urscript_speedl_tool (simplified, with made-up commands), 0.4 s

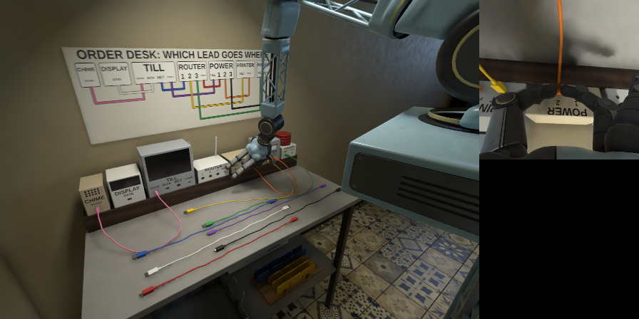R 51 469 983, -26 88 40, -84 0 -55, 5, tips 0 -16 157, 30 126 155, 0 12 161, -30 126 155. Base. Camera 1366, -1 40 92, 100 2 0

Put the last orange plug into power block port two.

speedl(in_tool([-0.026, 0.001, 0.014, 0.00, 0.00, 0.00]), a=5)
rq_move(255)
set_thumb([0.000, 0.000, 0.000])
set_index([0.000, 0.000, 0.000])
set_middle([0.000, 0.000, 0.000])
set_ring([0.000, 0.000, 0.000])
set_base([0.000, 0.000, 0.000])
